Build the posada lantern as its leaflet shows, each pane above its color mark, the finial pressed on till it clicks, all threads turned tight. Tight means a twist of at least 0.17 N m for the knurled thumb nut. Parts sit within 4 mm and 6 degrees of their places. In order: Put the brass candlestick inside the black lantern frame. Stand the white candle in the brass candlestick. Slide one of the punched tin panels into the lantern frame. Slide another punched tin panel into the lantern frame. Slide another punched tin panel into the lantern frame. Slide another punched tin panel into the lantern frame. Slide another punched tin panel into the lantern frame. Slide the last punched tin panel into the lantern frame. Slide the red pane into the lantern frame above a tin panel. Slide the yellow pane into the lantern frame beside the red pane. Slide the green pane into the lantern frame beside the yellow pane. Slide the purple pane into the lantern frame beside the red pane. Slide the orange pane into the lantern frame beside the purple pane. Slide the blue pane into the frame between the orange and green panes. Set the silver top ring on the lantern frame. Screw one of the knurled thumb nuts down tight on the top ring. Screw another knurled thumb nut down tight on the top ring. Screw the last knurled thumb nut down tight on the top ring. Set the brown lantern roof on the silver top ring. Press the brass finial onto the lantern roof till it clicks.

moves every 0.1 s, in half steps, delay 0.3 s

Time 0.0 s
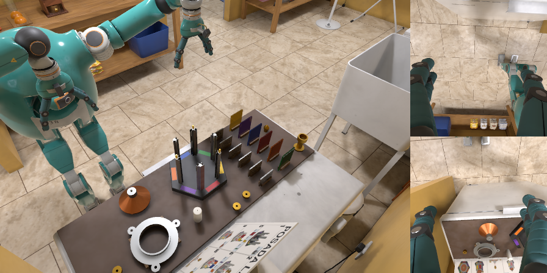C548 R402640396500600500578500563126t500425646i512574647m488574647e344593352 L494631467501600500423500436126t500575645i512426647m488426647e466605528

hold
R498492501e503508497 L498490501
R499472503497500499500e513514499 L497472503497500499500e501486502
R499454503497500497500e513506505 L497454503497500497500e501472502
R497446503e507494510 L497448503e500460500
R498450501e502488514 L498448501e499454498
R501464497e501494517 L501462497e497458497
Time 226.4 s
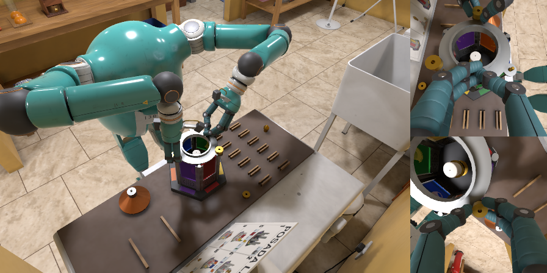C548 R483652369500600500497500400016t500482646i512513646m488517647e412590346 L508650390449574456436501577000t500502644i512497646m488498645e573619480

R500502500500480500500
Ri500503500
Ri500503501 Lm500504499
hold
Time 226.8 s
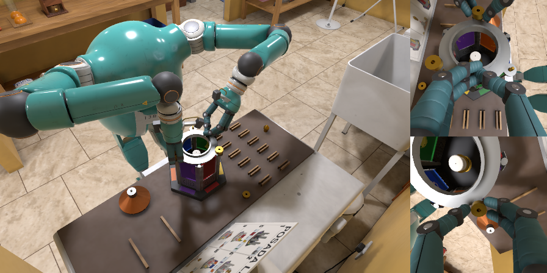C548 R483652368500600500520500402024t500478646i512517646m488521647e412592345 L508650390449574456436501577000t500502644i512497646m488498645e573619480

Rt500505500i500497501m500495500
Ri500495500m500494500
Rt500505500i500494500 Lm500503499
Rt500506500i500494500m500494500
Rt500500499i500494500m500499500
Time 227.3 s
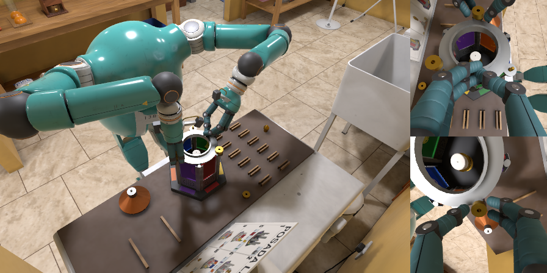C548 R483652368500600500521500402023t500479646i512519647m488519647e412592345 L508650390449574456436501577000t500502644i512497646m488498645e573619480

Rt500502499i500499499m500498499
Rt500513495i500491496m500489496
Rt500524489i500483492m500481492
Rt500524488
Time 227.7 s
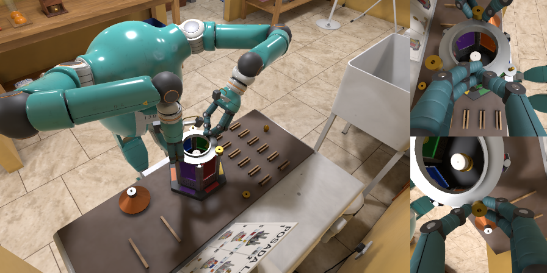C548 R483652368500600500521500402017t500481646i512514647m488516647e412592346 L508650390449574456436501577000t500502644i512497646m488498645e573619480

Rt500523489
Ri500483493m500482492
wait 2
R501500497500516500500
R501500497500532500500
R500498500500542500500t500524488i500483492m500481491 Lm500504499
R500498500500542500500t500527486i500481491m500478490e498488505
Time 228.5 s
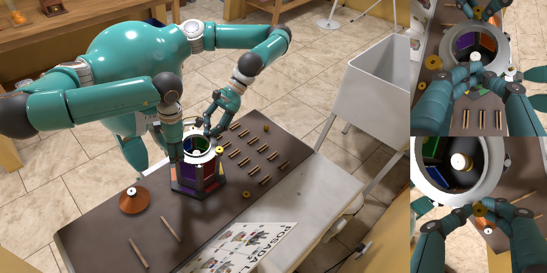C548 R483652368500600500517500401013t500484645i512512646m488514647e412592346 L508650390449574456436501577000t500502644i512497646m488498645e573619480

R499500498500528500500t500530484i500479490m500476489
Rt500530483i500478489m500475488
Lm500503499
Lt500495498
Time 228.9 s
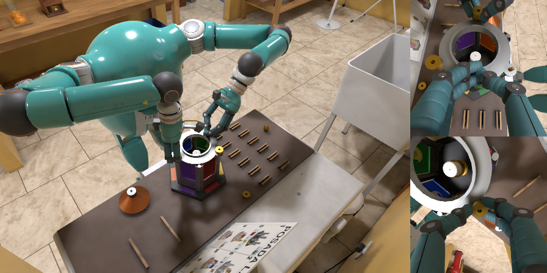C548 R483652369501600500491500400012t500484645i512512646m488515647e412590346 L508650390449574456436501577000t500502644i512497646m488498645e573619480

hold
Lt500495497
Rt500529485i500479490m500476489 Li500504498
R501498497t500515494i500490496m500488496 Lt500498499i500501499m500499500
Rt500499500i500500501m500500501 L501508502t500509500i500491500m500490501
R501496497t500498500i500502500m500502500 L507498506t500520501i500483500m500481501
Rt500498500i500503500m500503500 L517486512t500521501i500479501m500481502
Rt500498499i500504499m500504499 L530462522t500517501m500479502
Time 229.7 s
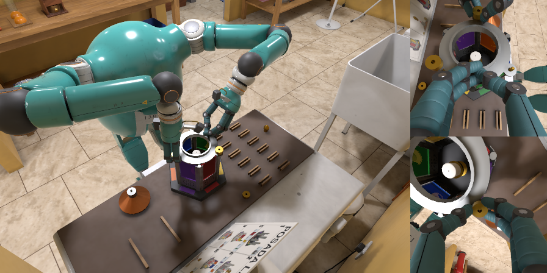C548 R483652369500600500491500400013t500483645i512512646m488515647e412590346 L508650390449574456436501577000t500503644i512497646m488497645e573619480

Rt500497499i500508499m500505499 L542442534m500490501e502472543
R498486501t500496500i500507500 L542450516505494502500i500496500e499470527
R498468501t500497500 L536478482515486504500
R480460485t500500501m500501500 L531500453530468508500
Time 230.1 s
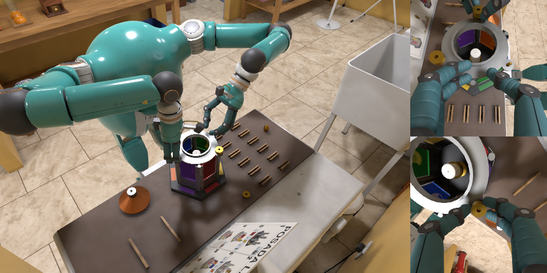C548 R483652368501600500490500400020t500479645i512515646m488518647e412590346 L512645394449574457436500576029t500524645i512478647m488477647e573616486

R450468461t500501500 L533508437546446510500
R422482445 L532510435555430510500
R411498439 L530514440557422509500
R408508438 L529518447555416506500
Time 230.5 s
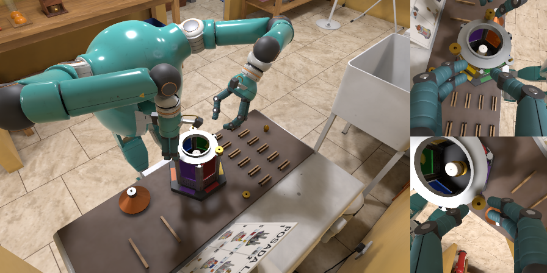C548 R480645366501600500490500400028t500477646i512521646m488521646e405588347 L521640389452579460424485563034t500526645i512475647m488475647e571612478

R410514437e406518512 L528522450552414503500e464466431
R413514438e413516517 L526526451547412501500e461466434
R417512443 L525530454543410498500
R432508452 L524534456540410495500
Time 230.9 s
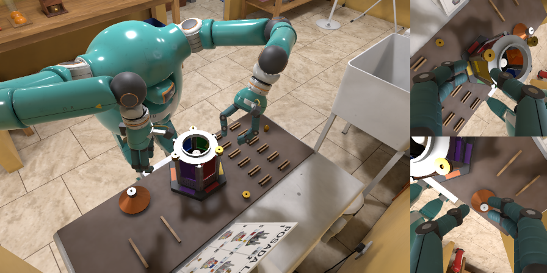C548 R461645353501600500490500401027t500478645i512521646m488521646e384592347 L528644377466590472406465500034t500526645i512475647m488475647e565605462

R451504465 L522544457536408492500
R474502481 L522558457532406488500
R490502493 L520574458528406485500
L517588464522418486500
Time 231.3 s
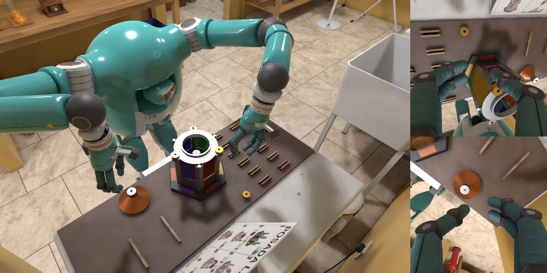C548 R445647341501600500490500401027t500478645i512521646m488521646e370596351 L533651368481597485430476433034t500526645i512475647m488475647e555601447

L514600474514436487500
L510588482507458490500
L505568491504480494500
L501540497501494497500
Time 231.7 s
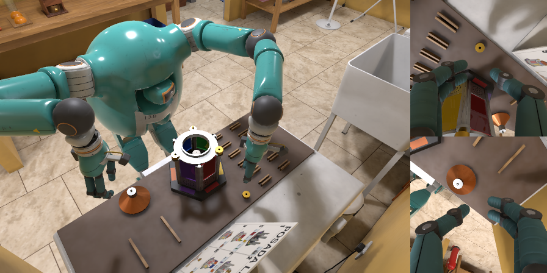C548 R443647340500600500490500400027t500478645i512521646m488521646e369596351 L538668360496600497484497401034t500526645i512475647m488475647e545608434

hold
hold
hold
hold
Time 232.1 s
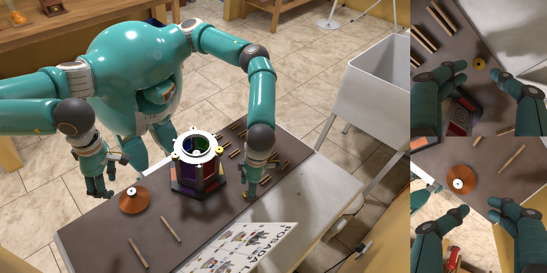C548 R443647340500600500490500400027t500478645i512522646m488521646e369596351 L539681358500600500499500400034t500526645i512475647m488475647e543613432

L498500501
hold
hold
L500502500
L500516500
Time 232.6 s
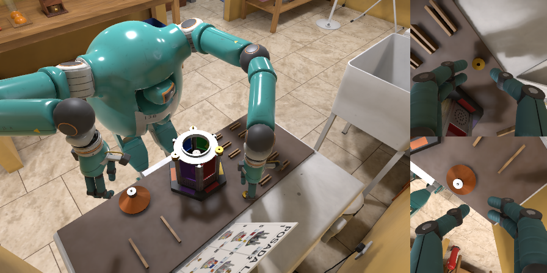C548 R443647340500600500490500400027t500478645i512521646m488521646e369596351 L539680358500600500498500400034t500526645i512475647m488475647e543613432

L501532502
L501538502
L500534500
L499520498
hold
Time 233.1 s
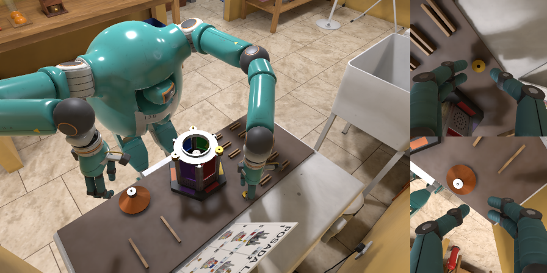C548 R443647340500600500490500400027t500478645i512522646m488521646e369596351 L539685358500600500498500400034t500526645i512475647m488475647e544616432

L500500500
hold
Lt500496500i500504500m500505500
Lt500495500i500505500
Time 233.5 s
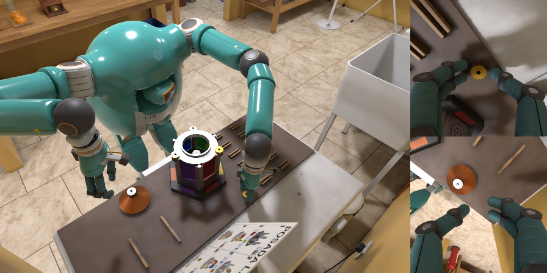C548 R443647340500600500490500400027t500478645i512522646m488521646e369596351 L539688358500600500498500400034t500526645i512475647m488475647e543617431

Li500505500m500505500
Lt500495500i500505500m500505500
Lt500495500i500505500m500505500
Li500505500m500505500
Lt500495500i500505500m500506500
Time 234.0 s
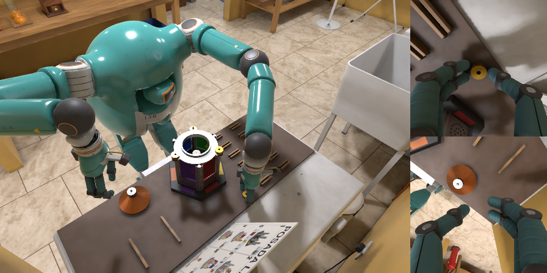C548 R443647340500600500490500400027t500478645i512521646m488521646e369596351 L539688358500600500498500400025t500522645i512480647m488479647e544617431

Lt500501500i500505500m500501500
Lt500497499i500502499m500503499
Lt500492496i500505497m500506497
Lt500487495i500507497m500509497
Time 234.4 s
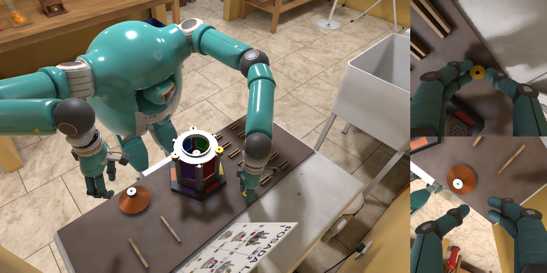C548 R443647340500600500490500400027t500478645i512522646m488521646e369596351 L539688358500600500498500400017t500518646i512484647m488483647e544617431

Lt500490497i500506498m500507498
L500496500
L500478500
L500454500500498500500m500508497
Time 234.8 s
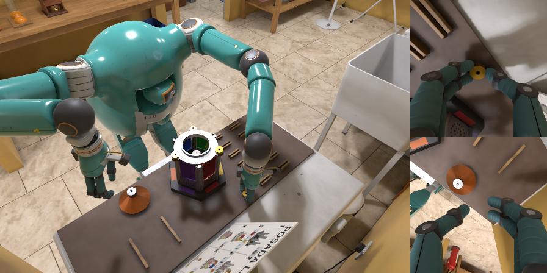C548 R443647340500600500490500400027t500478645i512521646m488521646e369596351 L539688358500600500498500400015t500517645i512485646m488484647e544617431

L499424503500494500500e498454505
L495404504500490500500e495442509
L491392509500482500500t500491496i500507497
R500500500 L484390514500474500500
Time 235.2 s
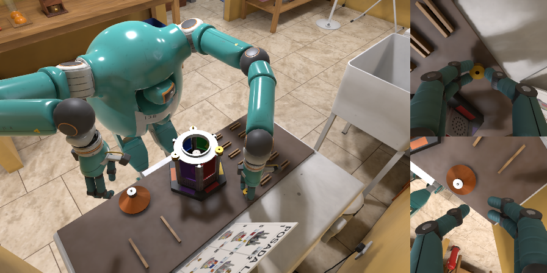C548 R443647340500600500490500400027t500478645i512522646m488521646e369596351 L539682358500600500500500400015t500517645i512485646m488484647e544612432

L477390521502458499500
L469396529503442501500t500490496i500507497m500508497
L458412539501424502500i500508497
L453432547500412500500t500489495i500509497m500510496
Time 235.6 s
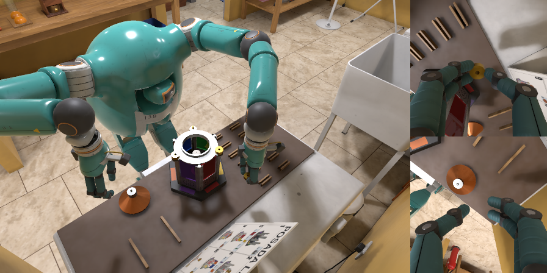C548 R443647340500600500490500400027t500478645i512522646m488521646e369596351 L536658361500600499516499401015t500517645i512485646m488484647e542598436

L449454552500408500500e502442539
L445472553500406500500e498444538
L442490555501404502500t500489496
L441502558501404502500
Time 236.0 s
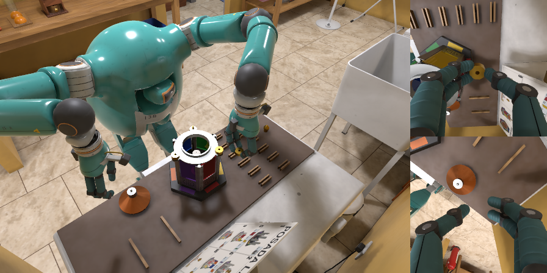C548 R443647340500600500490500400027t500478645i512521646m488521646e369596351 L527641369500600499567499426014t500516645i512485646m488485646e543585444

L436508562501404502500
L431516566501406502500
L429522567501418502500e478454530
L433522565503432501500e477458526
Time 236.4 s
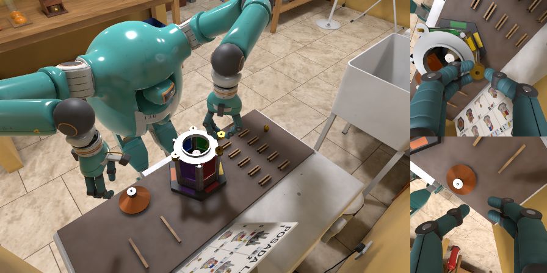C548 R443647340500600500490500400027t500478645i512522646m488521646e369596351 L514639381500600498599500487014t500517645i512485646m488485646e542575452

L447516553502456499500
L463508534500478500500
L481502517501492502500
hold
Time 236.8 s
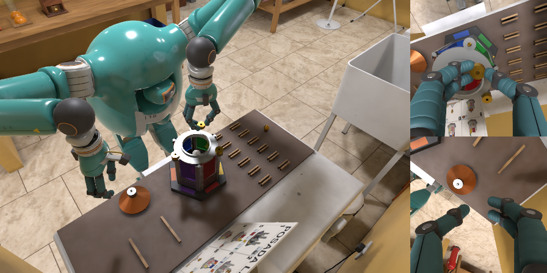C548 R443647340500600500490500400027t500478645i512522646m488521646e369596351 L499644395500600499591501542014t500517645i512485646m488485646e537567457

L500500500
hold
Rt500504500i500496500m500496500 L500502500
Rt500505500 L500510500498500501500
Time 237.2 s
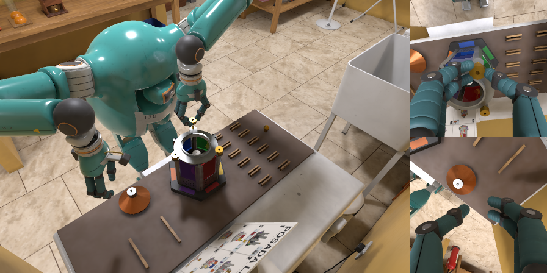C548 R443647340500600500490500400027t500478645i512522646m488521646e369596351 L495644399499600499588501547014t500517645i512485646m488485646e537566458

Ri500495500m500496500 L500520500497500503500
Rt500505500i500495500m500496500 L502522499
Rt500505500i500495500m500496500 L502520499498508501500
Rt500505500i500495500m500496500 L499512498499548498500
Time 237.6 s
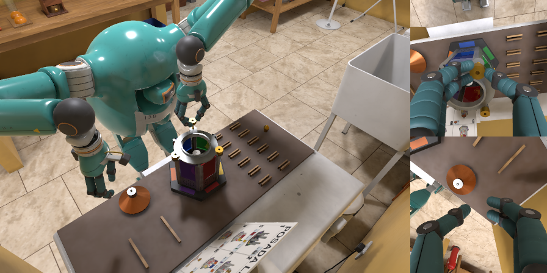C548 R443647340500600500490500400020t500481645i512519646m488519646e369596351 L495646399499600498588502547014t500517645i512485646m488485646e538566457

Rt500505500i500495500m500496500 L499504498499592498500
Rt500505500i500495500m500496500 L499500498499614498500
Rt500505500i500495500m500496500 L499500498497620499500m500508497e524532489
Rt500505500i500495500m500496500 L498500496497620499500
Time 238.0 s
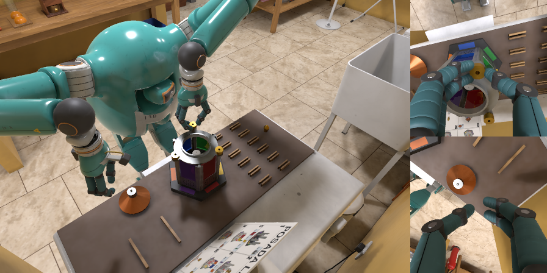C548 R443647340500600500490500400010t500487645i512513646m488514646e369596351 L495649398498600498597502525014t500517645i512485646m488486646e541570456

Rt500505500i500495500m500495500 L497500499499620498500
Rt500503500i500495500 L497500499499618498500
Ri500497500m500495500 L497500499499620498500e512528488
Rt500503499i500498499m500498499 L497500499499618498500
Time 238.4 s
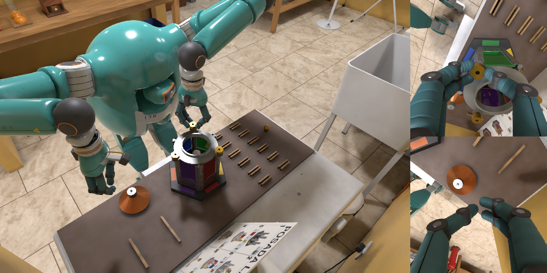C548 R443647340500600500490500400000t500492645i512508647m488510646e369596351 L495649398498600498581500441014t500517645i512485646m488486646e546578453

Rt500513494i500491495m500491496 L497500499499618498500
Rt500523487i500483491m500484492 L497500499497618499500
Rt500524484i500480489m500482490 L497500499497618499500e511528491
Rt500516490i500486493m500488494 L498500501499620498500
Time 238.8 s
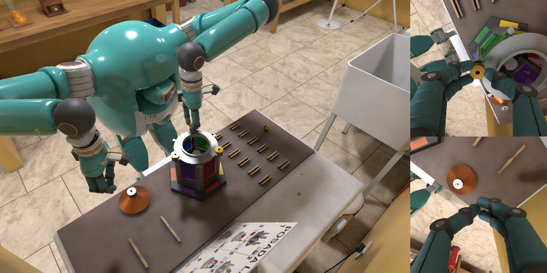C548 R443647340500600500490500400000t500495645i512505647m488506646e369596351 L495649398499600499506499400014t500517645i512485646m488486646e549584451

Rt500508496i500492497m500494498 L498500501499620498500
Rt500502499i500497499m500499500 L498500501500618500500e507524490
Rt500498501i500500501m500502501 L500500500500618500500
Rt500498500i500501500m500502500 L500500500499620498500
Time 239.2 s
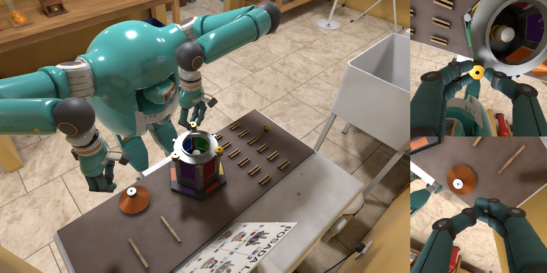C548 R443647340500600500490500400000t500500643i512503645m488503645e369596351 L495649398499600498426498432014t500517645i512485646m488485646e551591448

L500500500499618498500
Ri500499499 L500500500500618500500e503522492
L500500500500618500500
Ri500499500 L500500500500620500500
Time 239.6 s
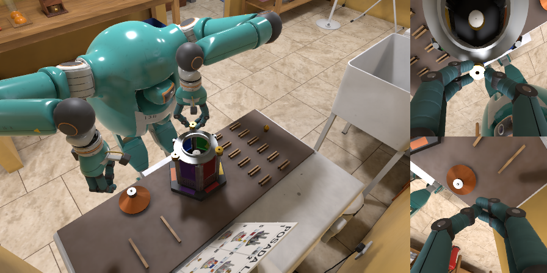C548 R443647340500600500490500400000t500497644i512504646m488505646e369596351 L495649399500600499401500514014t500517645i512485646m488485646e552597446

Rm500500501 L501500497500620500500
L501500497500618500500e501520493
Rm500499500 L499500498499618498500
L499500498499618498500t500488495m500507498
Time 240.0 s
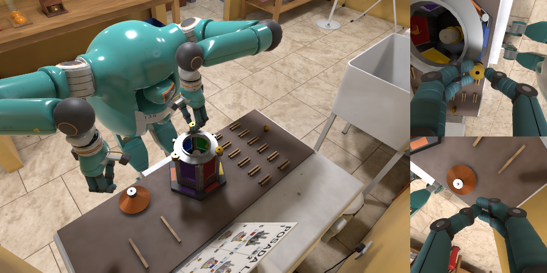C548 R443647340500600500490500400000t500496644i512504646m488506646e369596351 L495649399499600499448500585014t500517645i512485646m488485646e553603445

L499500498500612500500
L499500498500570500500
L499500498500526500500
hold
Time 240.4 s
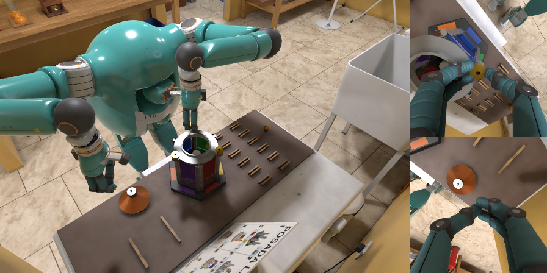C548 R443647340500600500490500400000t500496644i512504646m488505646e369596351 L495649399500600499532501595014t500517645i512486646m488486646e553607443

Rm500499500
R504500500503500501500 Lt500490497i500506498m500505499
R523498507511502500500 L497498499500496500500t500497499i500502499m500502499
R547496516518502496500 L497498499500492500500t500501500i500499500m500499500
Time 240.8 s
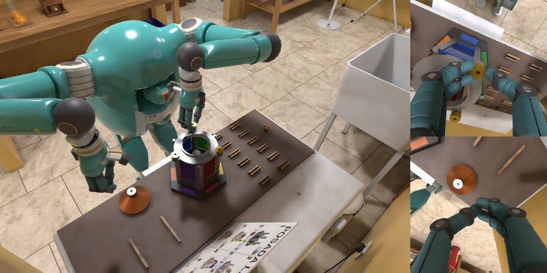C548 R443647340500600500490500400000t500496644i512504646m488505646e369596351 L496649399500600499551501586014t500517645i512486646m488486646e553608443

R572494524528502494500 L497498499500482500500t500502500i500498500m500498500
R590494529537504494500 L497496499500464500500t500503500i500496500m500496500
R595494531539504493500 L497496499500432500500i500496500e501480506
R595492531539504493500e583506480 L500498500500402500500t500502499
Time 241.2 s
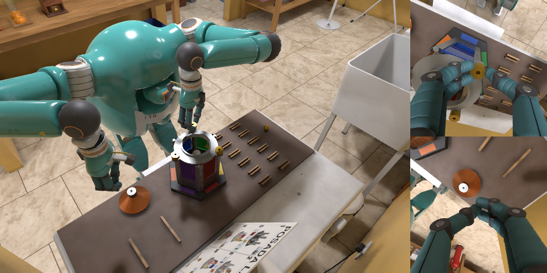C548 R450646343502600510489510401000t500496644i512504646m488505646e378595348 L495649399500600499548501588017t500519646i512485646m488485646e553608443

R594492532539504493500e583508484 L500498500500388500500
R595492531539504493500e585512488 L500498500500386500500m500499500
R594496534539504493500 L500498500500386500500i500498500m500498500
R591502536537504494500 L500500500500386500500
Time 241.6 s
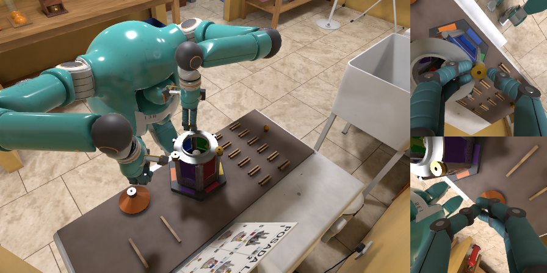C548 R470645350506592538487538408000t500496644i512504646m488505646e396597343 L495649399500600499494501600023t500522645i512481646m488481646e553603444

R570512534529502496500 L499500498500386500500e498474510
R548520533519502498500 L500498500498386501500m500499500
R524528533510502498500 L498500501498384501500
R510532526 L498500501500386500500t500500501e496472511
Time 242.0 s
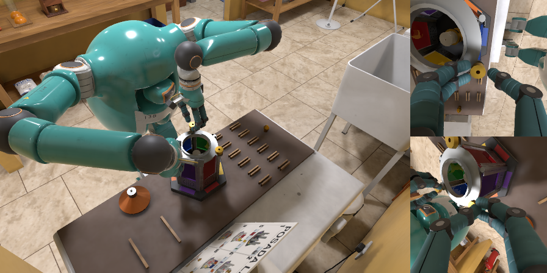C548 R490644358511578561487562423000t500496644i512504646m488505646e414602342 L495648398500600500421500561025t500522645i512479646m488480646e552597446

R502528514 L499500498500386500500
R500522504 L501500497500386500500
R501512502 L502500499500386500500
L502500499500386500500e490468511
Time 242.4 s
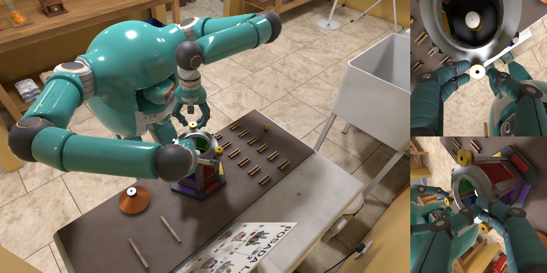C548 R495650365512574566487567427000t500496644i512504646m488505646e415606341 L495648398500600499402500480026t500522645i512479646m488479646e551592448

L502500499500384500500
L500500500500384500500
L500500500500386500500
L502500499500386500500e488470512
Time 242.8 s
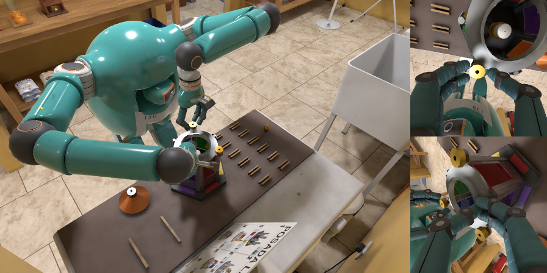C548 R495653365512574566487567427000t500496644i512504646m488505646e415607341 L495648398500600499451499413026t500522646i512479646m488479646e549585450

L502500499500386500500
L501500502500386500500
L501500502500386500500e482466513
L501500502500386500500
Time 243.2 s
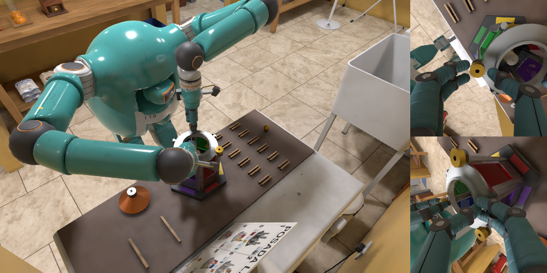C548 R495653365512574566487567427000t500496644i512504646m488505646e415607341 L495648398500600499533500406026t500522646i512479646m488479646e546580452

L501500502500386500500
L501502502500386500500
L500502500500386500500e472466511
L500504500500394500500
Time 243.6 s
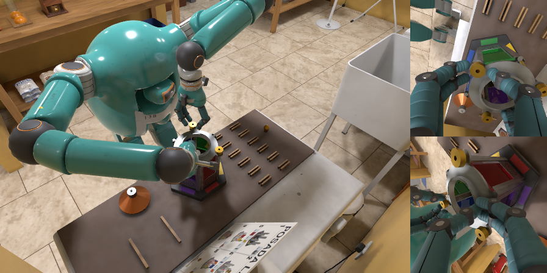C548 R495652365512574566487567427000t500496644i512504646m488505646e415607341 L495648398499600499593500463026t500522646i512479646m488479646e542573454

L500502500500434500500
L501500502500476500500
hold
hold
